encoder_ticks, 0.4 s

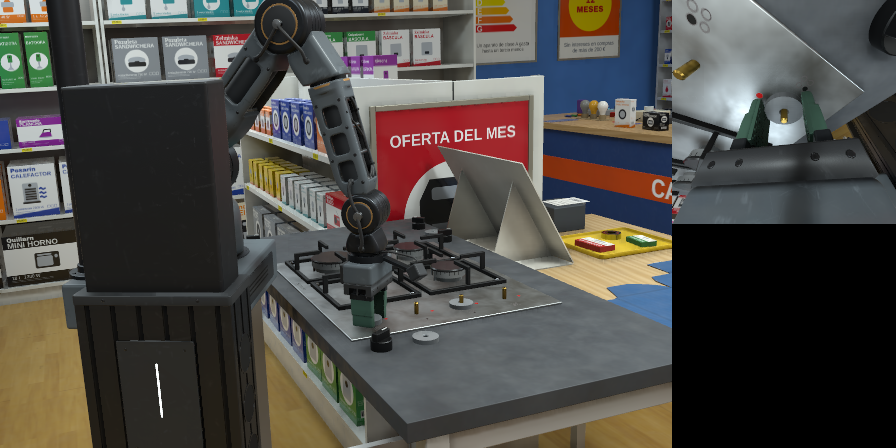R joints 102 33 133 0 15 5, -7 -312 18, 0 0 -100, -95 31 0, 42. Torso joints 574. Base. Camera -1248 -454 470, 96 15 -22, 14 -99 -5
3211,2419,3556,2053,2220,2110,42,574,0,0,2048

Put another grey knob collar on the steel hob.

3210,2420,3557,2045,2216,2118,52,574,0,0,2048
